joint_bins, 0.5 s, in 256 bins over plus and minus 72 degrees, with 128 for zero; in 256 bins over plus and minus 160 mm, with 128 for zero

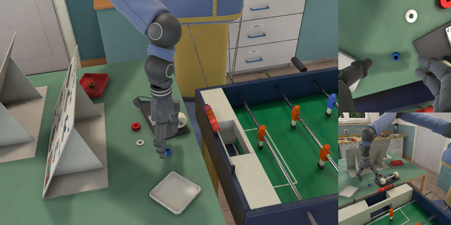R joints 109 20 -126 78 -65 24 -22, 924 -154 826, 0 1 -100, -98 19 0, 90, tips 0 -57 176, 15 56 178, -15 55 178. Torso joints 565. Base. Camera 1699 -81 1576, -77 -6 -64, -2 100 -6

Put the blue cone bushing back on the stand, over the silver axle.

127 128 128 128 128 127 128 104 128 141 128 128 116 128 128 116 128 128 128 128 128
